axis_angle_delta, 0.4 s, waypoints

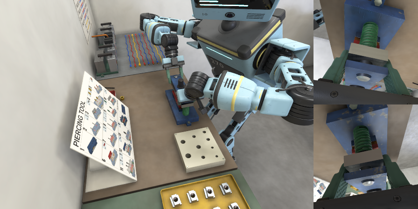R 389 -77 111, 20 54 -81, -93 36 0, 56. L 452 89 111, -20 -51 -83, 93 -36 -1, 56. Camera 885 596 681, -36 -66 -66, -85 53 -7

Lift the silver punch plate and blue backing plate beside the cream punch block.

right position: 0.3 0.9 9.1; rotation: -0.09 -0.99 -0.07 0.5; gripper: 4.6
left position: 0.3 1.1 9.2; rotation: 0.41 -0.91 -0.02 0.5; gripper: 4.6
